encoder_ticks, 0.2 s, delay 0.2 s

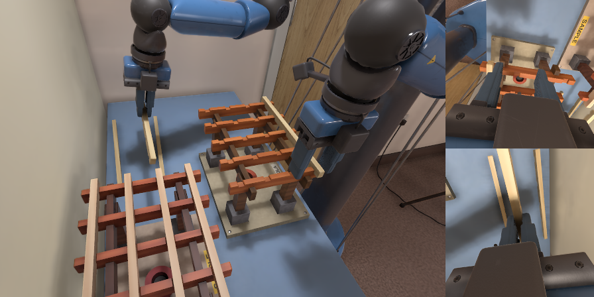R joints -19 10 91 -3 -91 -73, 515 -83 932, 18 0 -98, 98 2 18, 10. L joints 8 -27 138 3 -110 83, 257 229 994, 1 -5 -100, 100 0 1, 50. Torso joints 816. Base. Camera 515 464 1299, -27 -69 -68, -95 30 8
1835,2157,3085,2009,1016,1219,10,2140,1737,3616,2082,791,2991,50,816,0,0,2048

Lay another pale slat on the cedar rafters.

1738,2130,3254,2014,823,1317,0,2333,1851,3527,2049,767,2786,50,816,0,0,2048
